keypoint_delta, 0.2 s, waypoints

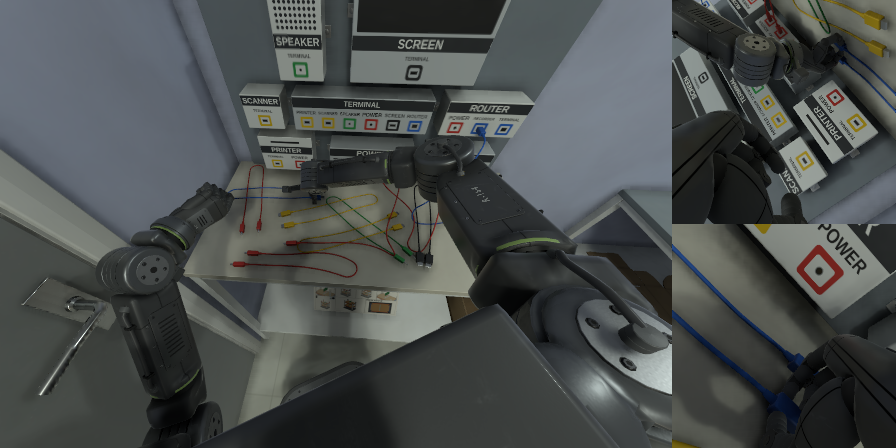R -69 545 530, 0 100 0, -3 0 100, 3, tips 15 27 91, 15 50 92, 6 37 57, -8 34 51, -17 33 46. L -271 340 343, -42 17 89, -91 0 -42, 10, tips 14 -23 90, 14 -56 91, 6 -36 62, -8 -33 55, -18 -33 50. Base. Head -22 52. Camera 1394, 0 79 61, 100 0 0

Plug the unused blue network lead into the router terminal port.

R500500500500500505500500496t503525482i506476481m500500497r500500498l500500498 L500500500496500499504500502t500500500i500500500m500500500r500500500l501500499 B500500500
